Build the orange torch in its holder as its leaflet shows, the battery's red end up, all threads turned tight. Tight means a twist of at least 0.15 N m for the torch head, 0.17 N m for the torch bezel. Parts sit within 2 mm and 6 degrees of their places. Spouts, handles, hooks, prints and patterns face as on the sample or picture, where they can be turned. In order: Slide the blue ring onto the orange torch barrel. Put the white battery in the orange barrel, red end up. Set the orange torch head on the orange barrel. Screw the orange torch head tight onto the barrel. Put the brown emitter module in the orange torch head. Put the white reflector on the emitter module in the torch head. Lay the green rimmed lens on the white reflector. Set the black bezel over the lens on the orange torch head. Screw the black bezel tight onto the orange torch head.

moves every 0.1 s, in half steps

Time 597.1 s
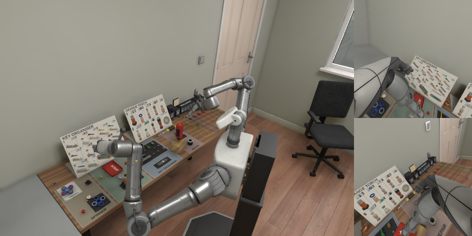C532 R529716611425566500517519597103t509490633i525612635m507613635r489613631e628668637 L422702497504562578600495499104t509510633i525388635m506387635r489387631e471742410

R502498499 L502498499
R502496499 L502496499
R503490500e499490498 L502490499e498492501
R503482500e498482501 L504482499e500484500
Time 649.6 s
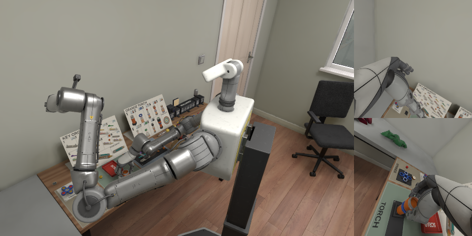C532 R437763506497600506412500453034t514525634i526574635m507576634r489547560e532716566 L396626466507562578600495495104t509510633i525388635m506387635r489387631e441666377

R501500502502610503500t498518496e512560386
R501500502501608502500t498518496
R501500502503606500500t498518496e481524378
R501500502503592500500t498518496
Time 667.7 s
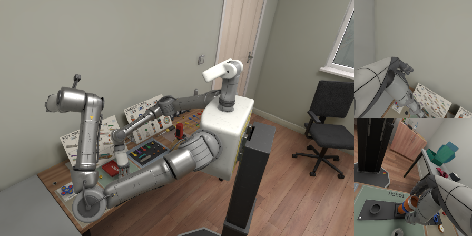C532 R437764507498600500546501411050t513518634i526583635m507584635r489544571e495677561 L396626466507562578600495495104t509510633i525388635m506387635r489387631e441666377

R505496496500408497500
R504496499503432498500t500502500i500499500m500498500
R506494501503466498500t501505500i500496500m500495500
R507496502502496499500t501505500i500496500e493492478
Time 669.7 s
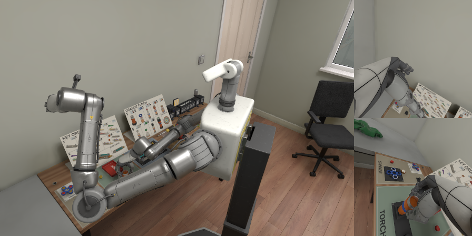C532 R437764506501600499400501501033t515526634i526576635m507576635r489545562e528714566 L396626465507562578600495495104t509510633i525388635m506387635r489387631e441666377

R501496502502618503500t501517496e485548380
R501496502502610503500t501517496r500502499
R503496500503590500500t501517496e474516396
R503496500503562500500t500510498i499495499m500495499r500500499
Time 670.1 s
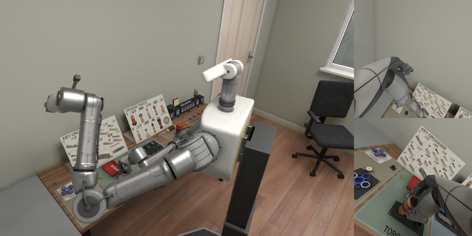C532 R437764506500600499428501570033t515526634i526576635m507576635r489547560e526722543 L396626465507562578600495495104t509510633i525388635m506387635r489387631e441666377

R503496500503534500500t500501500i500499500m500499500r500499501
R503496500501514502500t500499500i500501500m500501500
hold
Ri500501500m500501500
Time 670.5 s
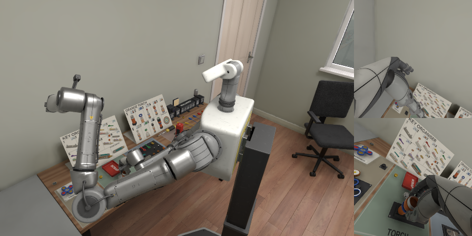C532 R437764506499600500440500580037t514523634i526577635m507577635r489546561e525722538 L396626466507562578600495495104t509510633i525388635m506387635r489387631e441665377

Rt500500499i500502500m500501500
Rt499497500i500505500m500505500
Rt499494500i500506500m500506500r500498504
Ri499504500r500499506
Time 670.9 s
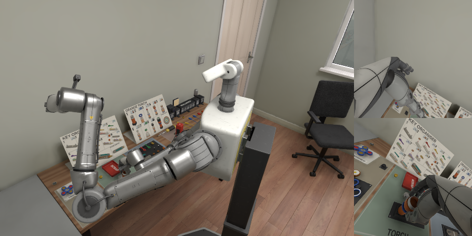C532 R437764506499600500440500580045t514520634i526582635m507582635r489545562e524722538 L396626465507562578600495495104t509510633i525388635m506387635r489387631e441666377

Rt500497500r500499506
R504498502502484499500r500499506
R503496500502460499500
R501496502500432500500e509484579
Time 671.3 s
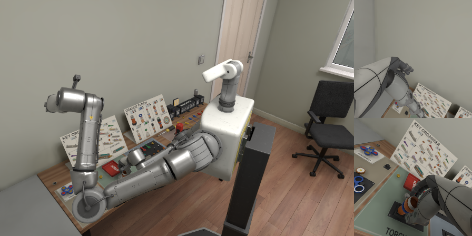C532 R437764506500600501430499571049t513518634i525583635m507584635r489543570e525722542 L396626465507562578600495495104t509510633i525388635m506387635r489387631e441666377

R502498503499412498500r500500501
R504498505499402498500e509460612
R504498502497398500500
R503496500497398500500e490432604
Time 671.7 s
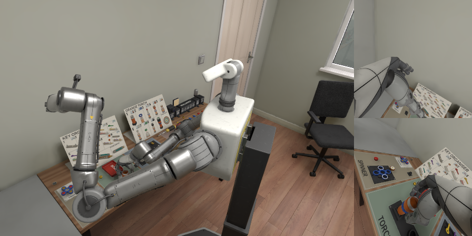C532 R437764506501600502401500510049t513518634i525583635m507584635r489543571e527714564 L396626466507562578600495495104t509510633i525388635m506387635r489387631e441666377

R503496500497398500500
R504496502497398500500
R504496502496398498500
R502496503496412498500
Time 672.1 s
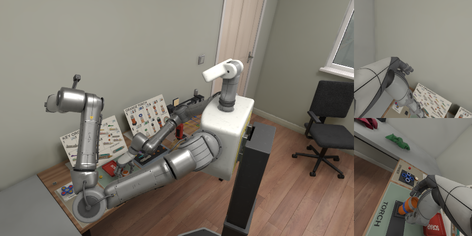C532 R438764505500600502420502440049t513518634i525583635m507584635r489543571e519695580 L396626466507562578600495495104t509510633i525388635m506387635r489387631e441666377

R499494506497430500500t500501500m500499500e425382515
R500494503497458500500t501504500i500496500m500496500
Rt501505500m500495500
Ri500495500m500495500
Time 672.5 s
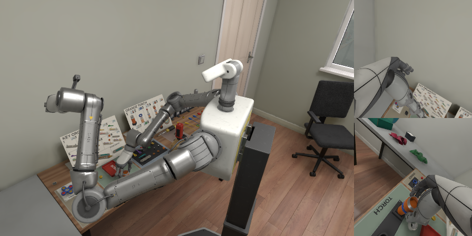C532 R437764506500600501444501417043t514521634i525580635m507580635r489543571e510679582 L395626465507562578600495495104t509510633i525388635m506387635r489387631e441666377

Rt501504500i500496500m500495500
R504498502500502500500i500496500m500495500
Rt501504500i500496500m500495500
R503498500t500499500i500499500m499500500
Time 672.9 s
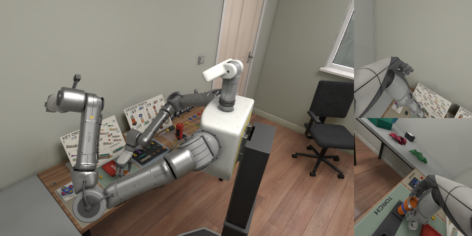C532 R437764506500600501444501417037t514523634i525576635m507576636r489543571e510679582 L396626466507562578600495495104t509510633i525388635m506387635r489387631e441666377

Rt500506499i500498500m500497499
R504500499500510500500t501515497i499494499m500493497r500500497
R506500501498526501500t502524494i499490498m500489496
R504500499498542501500t502526493i499489497m499488496r500500497
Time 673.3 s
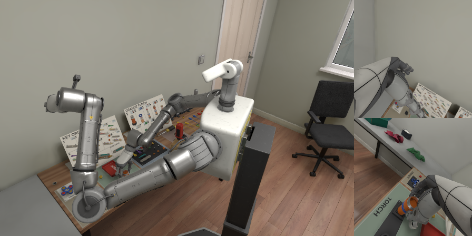C532 R437764506500600500437501422034t514525634i525575635m507575635r489543569e513683583 L395626466507562578600495495104t509510633i525388635m506387635r489387631e441666377

R504498499500554500500t502526493i499488497m499487496r500500497
R504498499500560500500t502525493r500500497
R503498498500562503500t502525493i498488497r500500497
R502498499501564502500t502525493r500501497
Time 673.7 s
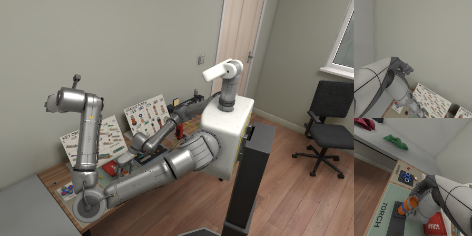C532 R437764506501600500414501450033t514525634i526575635m507575635r489543566e523700578 L396626466507562578600495495104t509510633i525388635m506387635r489387631e441666377

R503498500500564500500t502526493r500501497e523560452
R503498500501564502500t502526493r500501497
R502498499501562502500t502526493r500501498
R503498498501562502500t502525493r500501498
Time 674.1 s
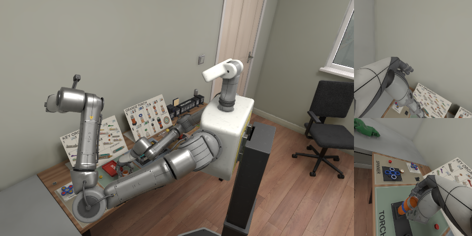C532 R437764506500600499400500499033t514525634i525575635m507575635r489545562e528712568 L396626466507562578600495495104t509510633i525388635m506387635r489387631e441665377

R502498499501564502500t502525493r500501499e497536434
R502498499502564499500t502525493r500502499
R502498499502562499500t502525493
R502498499503562500500t501525493
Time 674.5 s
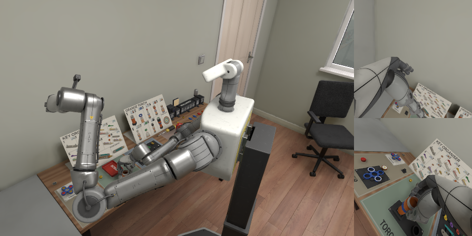C532 R437764506501600499410501544033t514525634i525575635m507575635r489547560e527719554 L396626466507562578600495495104t509510633i525388635m506387635r489387631e441666377

R504498499501562502500t501525493e483514427
R504498499501548502500t501525493
R503498500502528499500t501525493
R503498500502516499500t501525493
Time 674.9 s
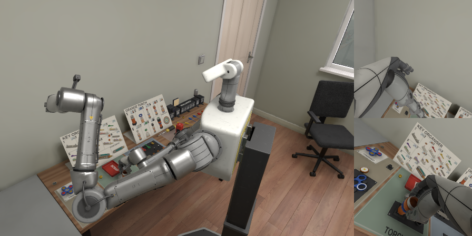C532 R437764506500600500430500571033t514525634i525575635m507575635r489547560e525722543 L396626465507562578600495495104t509510633i525388635m506387635r489387631e441665377

R502498499500512500500t501525493
R503498500500512500500t501525493
R503498500500512500500t501523494i499489497m500489496
R502498499500510500500t500510498i499495499m500495499
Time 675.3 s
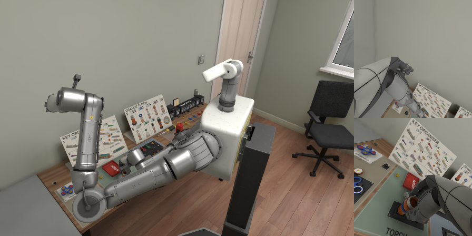C532 R437764506500600500437500577033t514525634i525575635m507575635r489547560e525722539 L396626466507562578600495495104t509510633i525388635m506387635r489387631e441665377

Rt500499500i499500500m499500500
R503498500500502500500i500501500m500501500
R503498500500502500500
Rt500500499i500501500m500501500
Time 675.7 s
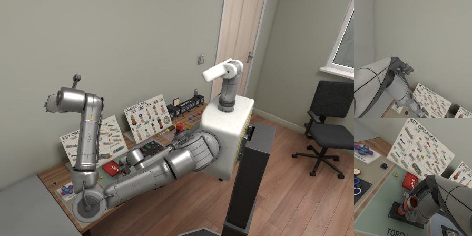C532 R437764506500600500439500579037t514523634i525576635m507576636r489547560e524722538 L396626466507562578600495495104t509510633i525388635m506387635r489387631e441665377

R503498500500502500500t500499500i500502500m500501500
Rt499495500i500506500m500506500r500499502
Rt499494500i500506500m500508499r500498505
Rt499496500m500505500r500499506
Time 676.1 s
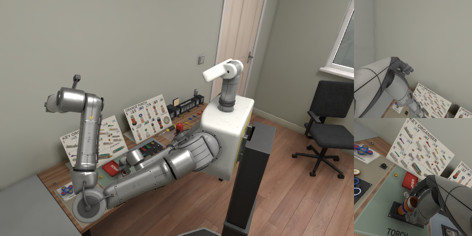C532 R437764506501600500440500580047t513519634i525582635m506582635r489546562e524722538 L396626465507562578600495495104t509510633i525388635m506387635r489387631e441665377

Rt500499500r500499506
Rr500499505
R503498500501484502500r500498504
R501498502501460502500r500499503
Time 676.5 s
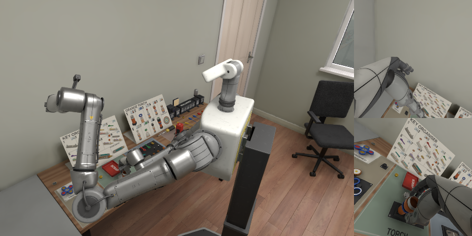C532 R437764506500600500436500577049t513518634i525583635m506584636r489544570e525722539 L396626465507562578600495495104t509510633i525388635m506387635r489387631e441665377

R502498503500432500500e513486584
R502498503498412501500r500500501
R505498503498402501500e510460614
R504498502497398500500
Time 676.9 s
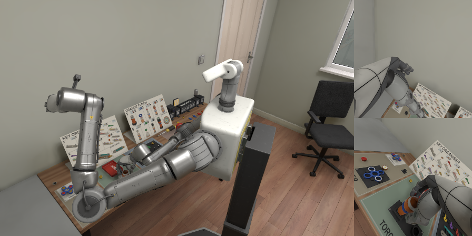C532 R437764506500600501404499529049t513518634i525583635m506584636r489544571e527717559 L396626466507562578600495495104t509510633i525388635m506387635r489387631e441665377

R503496500497398500500
R503496500497398500500e474414594
R504496502497398500500
R504496502497398500500
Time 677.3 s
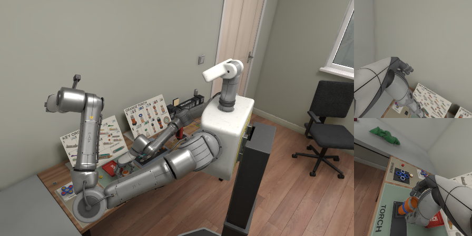C532 R437764506500600501410501456049t513518634i525583635m506584636r489544571e523700578 L396626466507562578600495495104t509510633i525388635m506387635r489387631e441666377

R502496503497410500500
R499494506497430500500i500499500m500499500
R501494504497458500500t501504500i500496500m500495500
R501494504499486498500t501505500i500495500m500495500
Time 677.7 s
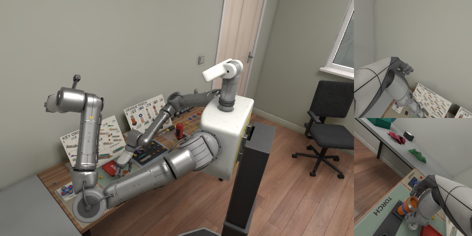C532 R437764506499600500444500417047t513519634i525582635m506582636r489544571e510679583 L395626466507562578600495495104t509510633i525388635m506387635r489387631e441666377

Ri500495500m500494500
R504498502500502500500t501504500i500495500m500494500
Rt501503500i500495500m500494500
Rt501503500i500495500m500499499
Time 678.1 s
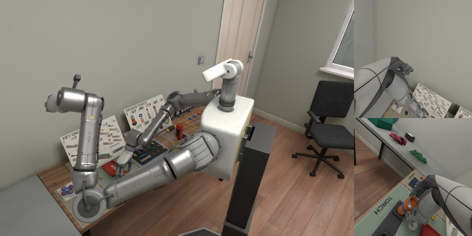C532 R437764506499600500444500417037t514523634i525576636m506576636r489544571e510678583 L396626466507562578600495495104t509510633i525388635m506387635r489387631e441665377

Rt500504499i500498499m500497498
R504500499500510500500t501514497i499495498m500493497r500500497
R504500499499526498500t502520496i499491498m500490497
R504498499499542498500t501518496i499492498r500500497
